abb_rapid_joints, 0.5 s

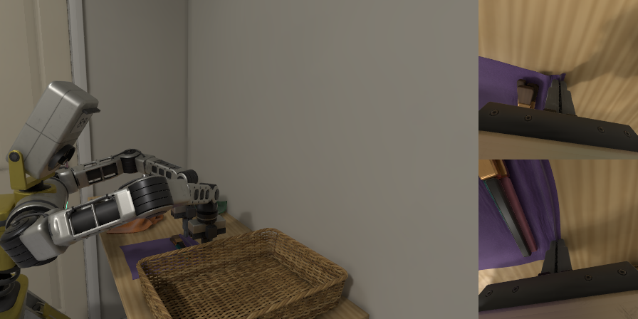R joints 116 24 -123 83 -63 73 -46, 508 -138 13, 1 0 -100, 100 6 1, 2. L joints 104 15 -103 77 105 -84 -26, 495 38 13, 1 -1 -100, 100 7 1, 2. Torso joints 277. Base. Camera 181 -1028 532, 43 88 -21, 90 -43 4
T_ROB_R: MoveAbsJ [116.4,24.5,-123.4,82.8,-62.7,72.9,-46.3], vmax, fine, tool0;
T_ROB_R: g_MoveTo 1.7;
T_ROB_L: MoveAbsJ [103.5,14.7,-102.6,77.2,104.7,-83.8,-25.9], vmax, fine, tool0;
T_ROB_L: g_MoveTo 1.7;
Set_torso [277.3];
Set_base [0.0,0.0,0.0];

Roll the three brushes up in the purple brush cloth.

T_ROB_R: MoveAbsJ [122.5,29.4,-125.9,97.1,-73.0,63.0,-35.5], vmax, fine, tool0;
T_ROB_R: g_MoveTo 0.0;
T_ROB_L: MoveAbsJ [107.4,17.7,-104.3,90.2,95.4,-78.3,-15.7], vmax, fine, tool0;
T_ROB_L: g_MoveTo 0.0;
